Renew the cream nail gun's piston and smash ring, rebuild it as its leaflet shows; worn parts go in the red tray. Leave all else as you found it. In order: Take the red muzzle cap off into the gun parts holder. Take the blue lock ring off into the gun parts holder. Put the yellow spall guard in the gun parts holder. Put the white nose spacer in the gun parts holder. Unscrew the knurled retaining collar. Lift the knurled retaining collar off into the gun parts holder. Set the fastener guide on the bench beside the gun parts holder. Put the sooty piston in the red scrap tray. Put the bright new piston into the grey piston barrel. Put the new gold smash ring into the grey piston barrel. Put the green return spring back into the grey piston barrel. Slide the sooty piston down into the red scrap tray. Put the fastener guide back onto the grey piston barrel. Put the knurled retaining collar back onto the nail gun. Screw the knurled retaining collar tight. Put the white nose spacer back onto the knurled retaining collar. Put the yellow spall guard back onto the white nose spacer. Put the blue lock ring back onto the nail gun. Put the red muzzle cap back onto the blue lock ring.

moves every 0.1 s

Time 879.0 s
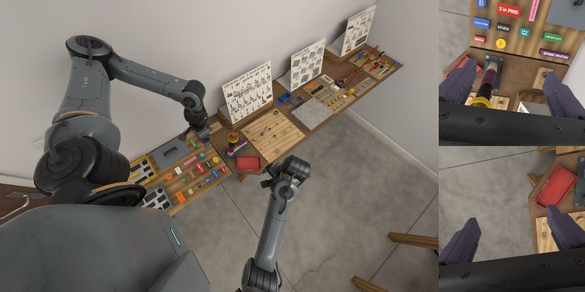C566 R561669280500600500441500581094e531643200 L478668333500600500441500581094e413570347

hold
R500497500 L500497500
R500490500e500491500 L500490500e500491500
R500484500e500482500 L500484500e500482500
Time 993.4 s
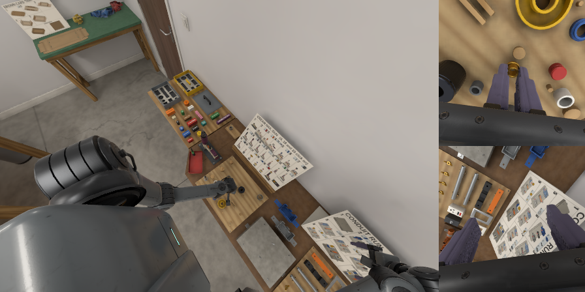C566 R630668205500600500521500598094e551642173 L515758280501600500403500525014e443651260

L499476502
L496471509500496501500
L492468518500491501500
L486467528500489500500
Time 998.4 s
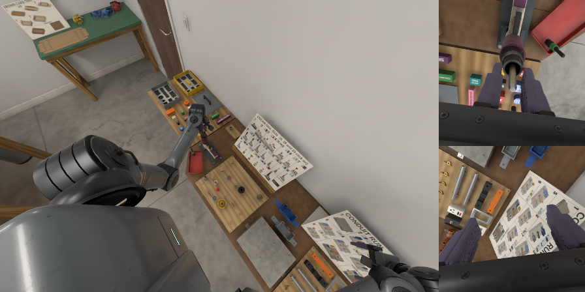C566 R630668205500600500521500598094e551642173 L474707366500600500420500439028e446650280

L500481500
L500473501
L499470499499500500506
L494475495
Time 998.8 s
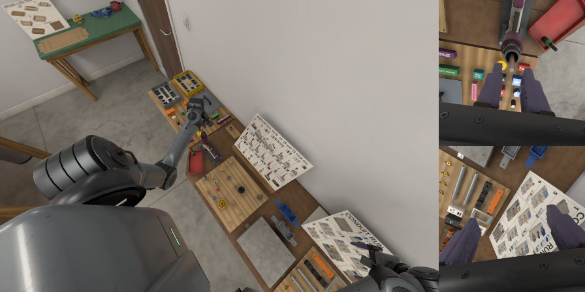C566 R630668205500600500521500598094e551642173 L474695365500600500420500440028e443650281

L488484490
L479493481e490503479
L473500476e489503470
L472512474e490502468
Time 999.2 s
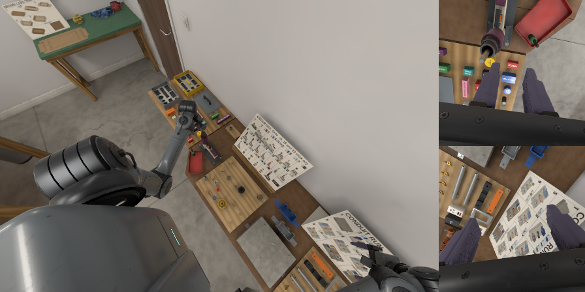C566 R630668205500600500521500598094e551642173 L464693357500600500420500440034e439651273

L475523478e494501470
L480534483e500501475
L485542487e504500480
L489545490
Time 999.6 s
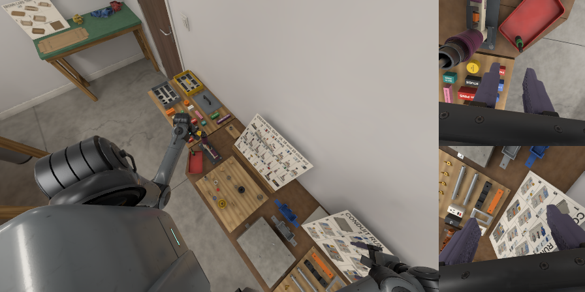C566 R630668205500600500521500598094e551642173 L456709349500600499420500440034e439651262

L491545492
L493541493
L495535495
L498525497
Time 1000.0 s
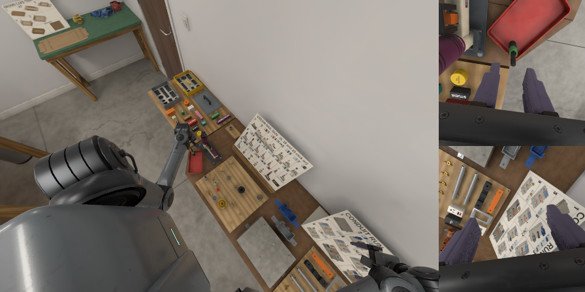C566 R630668205500600500521500598094e551642173 L453726347500600499420500439034e442651260

L499514499
L499506500
hold
hold
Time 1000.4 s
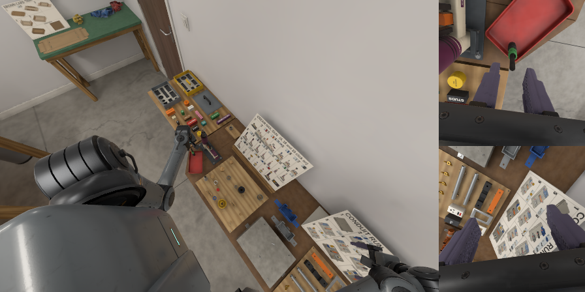C566 R630668205500600500521500598094e551642173 L453729347500600500420500440034e443651260

L500510500
L500522499
L500528499
L500530500
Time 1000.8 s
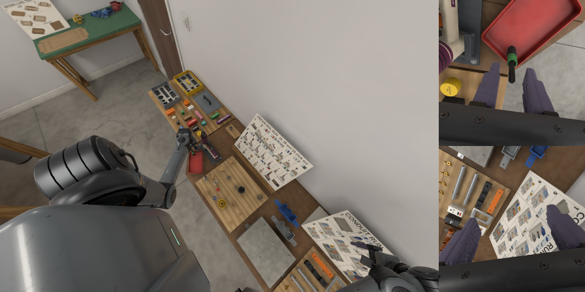C566 R630668205500600500521500598094e551642173 L453738346500600499420500440034e445651262

L500528500
L500523500501500500474
L500516500
L500510500
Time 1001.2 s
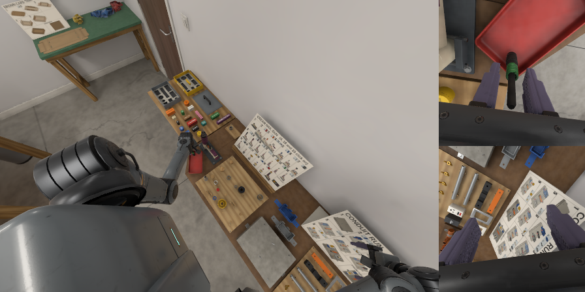C566 R630668205500600500521500598094e551642173 L453748346500600500420500440032e446651266

L500504500
hold
hold
hold
hold
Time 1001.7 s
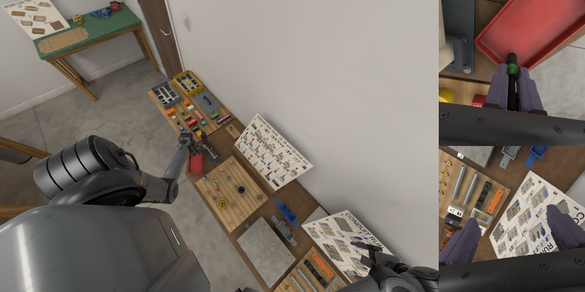C566 R630668205500600500521500598094e551642173 L453748346500600500420500440016e446651266

L500494500
L500487500
L500480500
L500475500
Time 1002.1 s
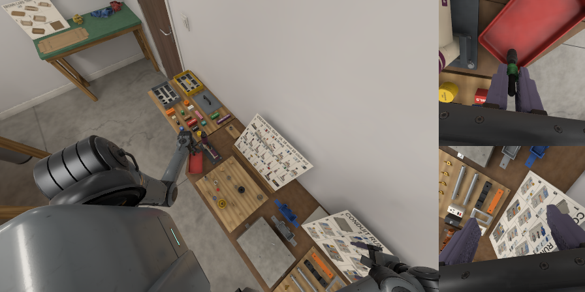C566 R630668205500600500521500598094e551642173 L453741346500600501420501440016e446651264

L500473500
L500472500
L500472500
L501471501
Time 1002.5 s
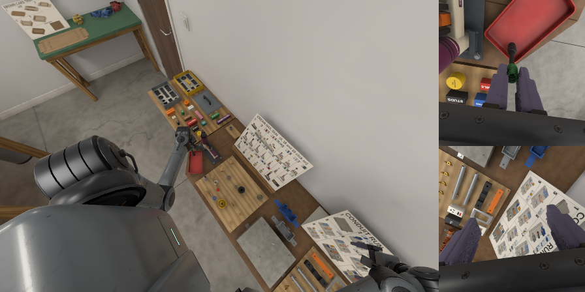C566 R630668205500600500521500598094e551642173 L453729346500600500420500440016e444651259

L504465504
L508459507
L512455511
L516453513
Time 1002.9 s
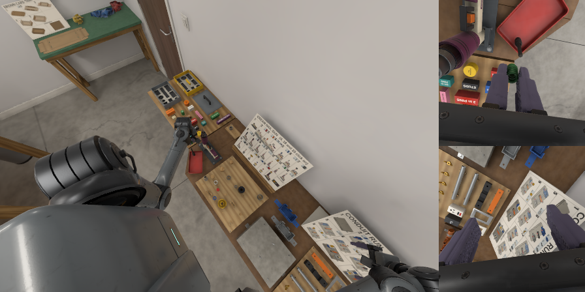C566 R630668205500600500521500598094e551642173 L456713349500600501420501440016e440651260

L518452515
L519453516
L521456518e502499528
L524462519
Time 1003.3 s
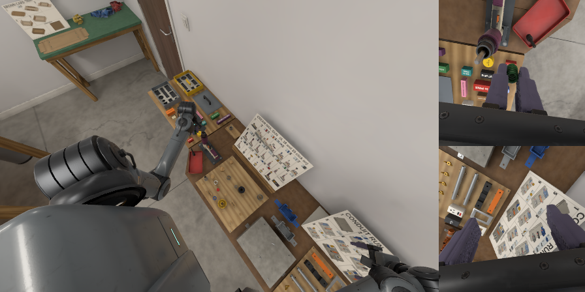C566 R630668205500600500521500598094e551642173 L466690357500600500420500440016e437651271

L525477520
L523492519
L516504513
L509510507
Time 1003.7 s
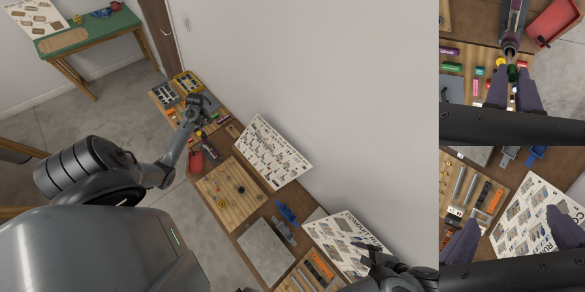C566 R630668205500600500521500598094e551642173 L474687364500600500420500440016e442650281

L504508503
hold
hold
hold
L499507499
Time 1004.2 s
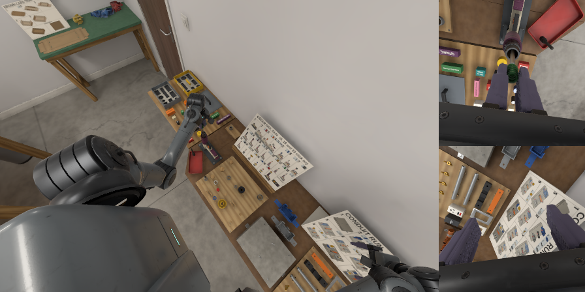C566 R630668205500600500521500598094e551642173 L475689365500600500420500440016e442649282

L499513499
L499515499
L500515500
L500521501
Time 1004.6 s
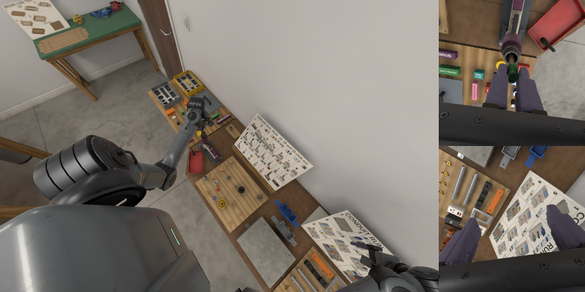C566 R630668205500600500521500598094e551642173 L475695364500600500420500440016e443650280

L500527500
L500525500
L500519500
L500512500
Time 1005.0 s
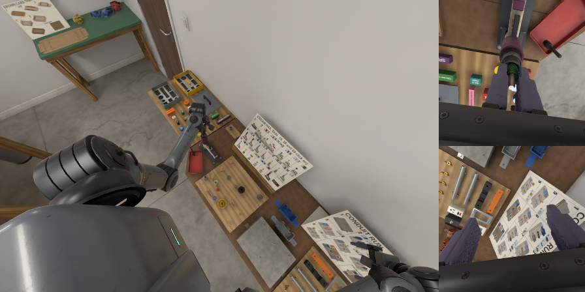C566 R630668205500600500521500598094e551642173 L475705364500600500420500440016e445650279

L500507500
hold
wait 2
L500500500500500500512
hold
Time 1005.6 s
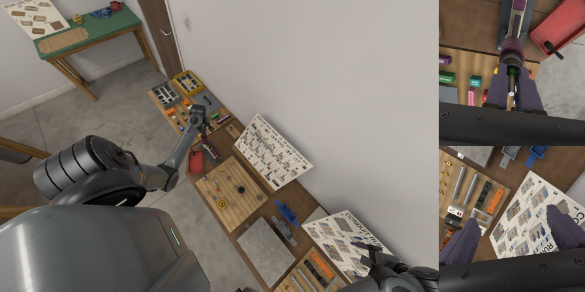C566 R630668205500600500521500598094e551642173 L475707364500600500420500440016e445650279

hold
hold
hold
hold
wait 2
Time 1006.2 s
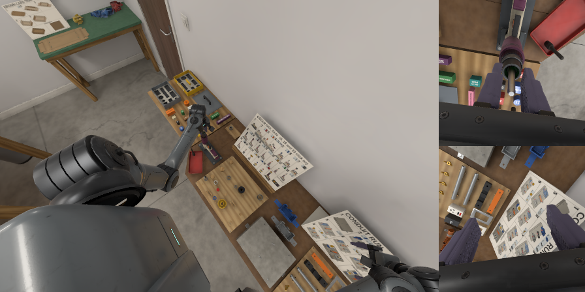C566 R630668205500600500521500598094e551642173 L475707364500600500420500440028e445650279

L500491500
L500481500
L500473500
L499470499500500500497
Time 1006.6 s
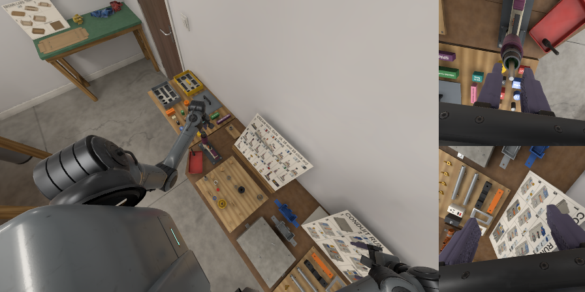C566 R630668205500600500521500598094e551642173 L475698364500600501420501440028e444650280

L494475495499504500500
L488484490499509501500
L479493482500511500500
L471500476500511500500
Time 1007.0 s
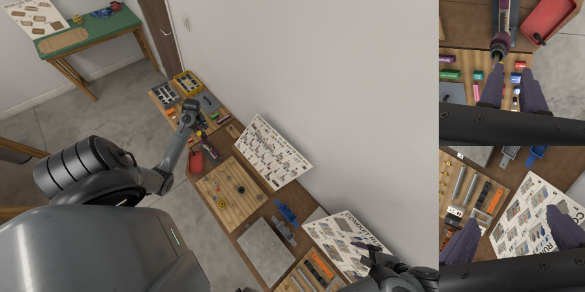C566 R630668205500600500521500598094e551642173 L470692360500600501414500449025e440650275

L470512475499510500500
L474523479500510500500
L481534484500511500500
L485542487500511501500
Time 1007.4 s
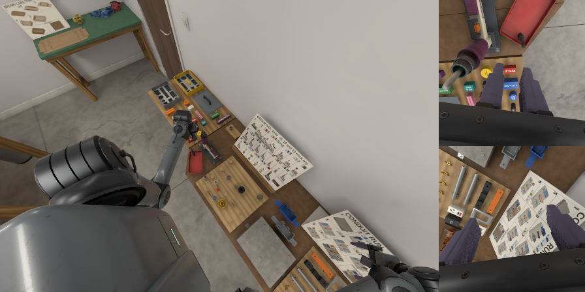C566 R630668205500600500521500598094e551642173 L458701351500600500407500463025e439651262

L488545490500511500500
L489546492500511500500
L493541494500510500500
L495535496500510500500
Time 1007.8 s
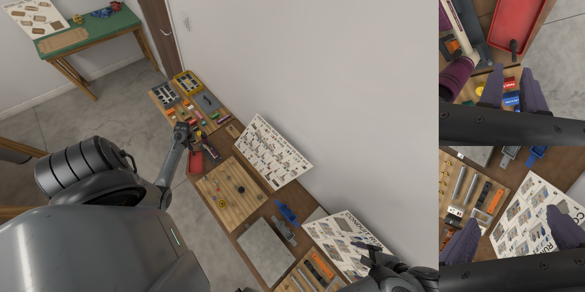C566 R630668205500600500521500598094e551642173 L453723347500600499402500481025e440651259

L497524498501511500500
L499514499501510500500
L499507499500506500500
hold
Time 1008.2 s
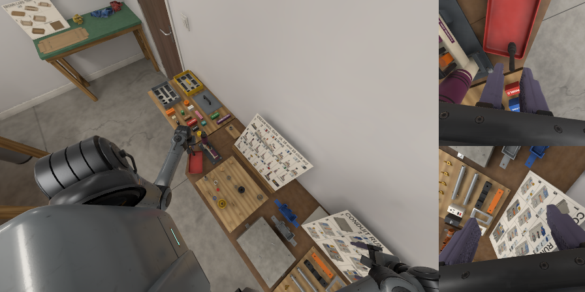C566 R630668205500600500521500598094e551642173 L453729346500600500400500493025e440651259

hold
hold
L500507501
L500514501
L500514501
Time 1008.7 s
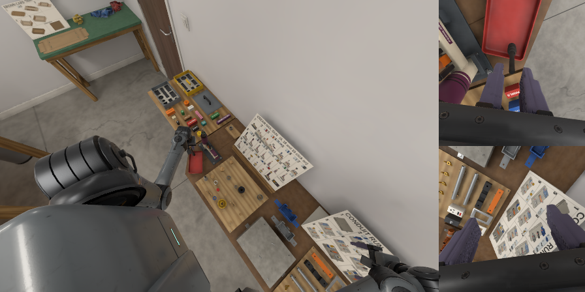C566 R630668205500600500521500598094e551642173 L453731346500600500400500493025e440651261

L500511501
L500508501
L500506500
hold
